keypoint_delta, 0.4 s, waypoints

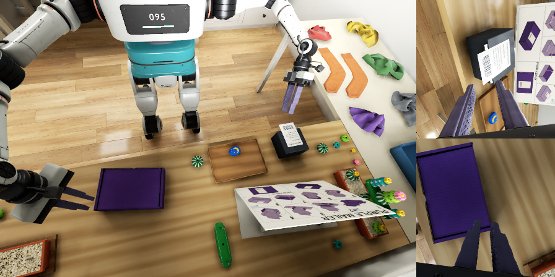R -304 643 53, 25 97 -8, -32 0 -95, 18. L 437 690 463, -10 68 -72, 16 -71 -69, 36. Base. Camera 819, 10 91 40, 99 -11 0

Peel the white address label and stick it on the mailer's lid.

R500500500 L511548468504500499504500498 B500500500
